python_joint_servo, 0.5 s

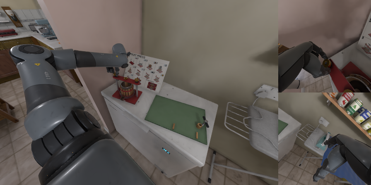R joints 6 75 32 125 79 -97 28, 466 -413 364, 0 0 -100, 100 0 0, 96, tips 17 -13 122, 29 106 123, 6 107 125, -18 107 121. L joints 16 107 -29 105 69 -87 115, 456 617 201, 0 -1 -100, 13 -99 1, 13, tips 16 -26 124, 25 -67 125, 6 -44 75, -13 -40 67. Torso joints 684. Base. Head 42 43. Camera 112 55 594, 54 48 -69, 67 -75 0
right.servo_j([0.099, 1.316, 0.562, 2.174, 1.375, -1.698, 0.480])
right.gripper.move(0.096)
right.move_thumb(0.017, -0.013, 0.122)
right.move_index(0.029, 0.106, 0.123)
right.move_middle(0.006, 0.107, 0.125)
right.move_ring(-0.018, 0.107, 0.121)
left.servo_j([0.271, 1.869, -0.508, 1.840, 1.206, -1.517, 2.013])
left.gripper.move(0.013)
left.move_thumb(0.016, -0.026, 0.124)
left.move_index(0.025, -0.067, 0.125)
left.move_middle(0.006, -0.044, 0.075)
left.move_ring(-0.013, -0.040, 0.067)
torso.move(0.684)
base.move(0.000, 0.000, 0.000)
head.move(0.728, 0.756)

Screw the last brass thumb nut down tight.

right.servo_j([0.097, 1.314, 0.566, 2.175, 1.375, -1.699, 0.479])
left.servo_j([0.269, 1.875, -0.508, 1.845, 1.209, -1.515, 2.016])
left.gripper.move(0.000)
left.move_thumb(0.022, -0.062, 0.108)
left.move_index(0.022, -0.026, 0.105)
left.move_middle(0.006, -0.044, 0.069)
left.move_ring(-0.013, -0.040, 0.062)
head.move(0.727, 0.756)
